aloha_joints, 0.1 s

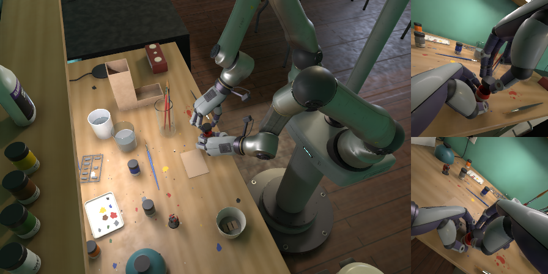R joints -18 28 113 104 -25 -105, 478 -92 881, 0 0 -100, 100 8 0, 24, tips 17 31 136, 24 71 137, 5 73 137, -11 28 71. L joints -26 52 132 -9 -54 48, 476 -90 822, 2 -82 -57, -100 -3 0, 25, tips 17 -30 136, 24 -71 137, 5 -72 138, -11 -29 81. Camera 727 551 1690, -22 -58 -79, -94 35 0
[-0.455, 0.912, 2.308, -0.155, -0.943, 0.835, 0.24, 0.017, -0.030, 0.136, 0.024, -0.071, 0.137, 0.005, -0.072, 0.138, -0.011, -0.029, 0.081, -0.319, 0.485, 1.969, 1.818, -0.432, -1.841, 0.23, 0.017, 0.031, 0.136, 0.024, 0.071, 0.137, 0.005, 0.073, 0.137, -0.011, 0.028, 0.071]

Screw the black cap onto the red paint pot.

[-0.455, 0.913, 2.307, -0.155, -0.942, 0.836, 0.10, 0.020, -0.059, 0.126, 0.023, -0.056, 0.132, 0.005, -0.056, 0.131, -0.011, -0.027, 0.075, -0.319, 0.485, 1.969, 1.819, -0.431, -1.842, 0.09, 0.018, 0.059, 0.126, 0.023, 0.057, 0.132, 0.005, 0.056, 0.130, -0.011, 0.028, 0.071]
